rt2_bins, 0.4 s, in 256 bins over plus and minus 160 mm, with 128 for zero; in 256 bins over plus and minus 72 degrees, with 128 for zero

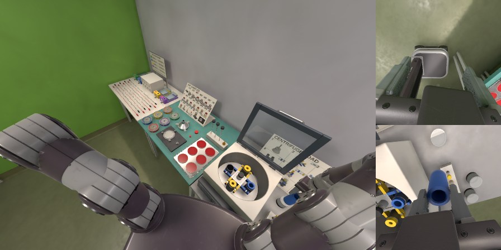R 308 -444 1056, -1 -1 -100, -69 -73 1, 39. L 102 484 1067, 0 1 -100, 98 -18 0, 94. Base. Camera 18 21 1728, 66 18 -73, 26 -97 0

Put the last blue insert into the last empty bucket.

0 158 198 147 128 128 128 158 128 128 128 128 128 128 0 128 128 128
